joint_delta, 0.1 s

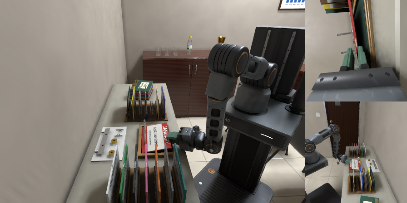R joints 4 62 125 -115 81 90, 407 -194 45, 33 -92 -21, -18 16 -97, 14. Torso joints 546. Base. Camera 908 212 569, -61 -64 -46, -72 70 -1

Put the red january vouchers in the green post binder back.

R459454537542469484508 B500500500
